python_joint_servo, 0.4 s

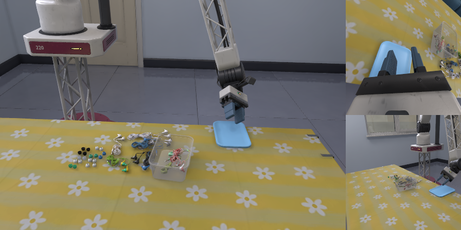R joints -70 35 52 72 83 -57 119, 464 751 83, 88 -1 -48, 28 -80 53, 36. Camera 1315 559 558, -87 -3 -49, -4 100 2
arm.servo_j([-1.216, 0.609, 0.914, 1.251, 1.450, -0.989, 2.074])
arm.gripper.move(0.036)

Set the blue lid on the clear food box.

arm.servo_j([-1.329, 0.667, 0.880, 1.295, 1.462, -1.200, 1.738])
